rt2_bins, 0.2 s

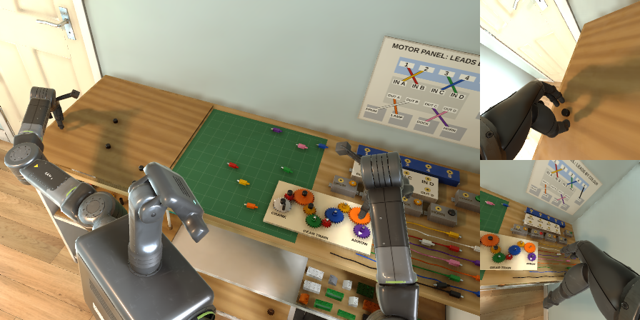R 564 -215 324, 0 0 -100, 100 0 0, 96, tips 15 -12 123, 21 106 124, 4 106 125, -13 107 122, -28 104 102. L 185 902 38, 0 0 -100, -28 -96 0, 36, tips 15 -21 124, 24 -72 125, 6 -72 126, -10 -40 66, -21 -39 59. Base. Camera -91 -409 1058, 48 50 -72, 75 -66 4

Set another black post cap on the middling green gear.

0 128 128 128 128 128 128 0 128 128 128 128 128 128 128 128 128 128 128 128 128 128 128 128 128 120 128 128 128 200 128 120 128 128 135 127 128 136 128 128 128 128 128 128 128 128 128 128
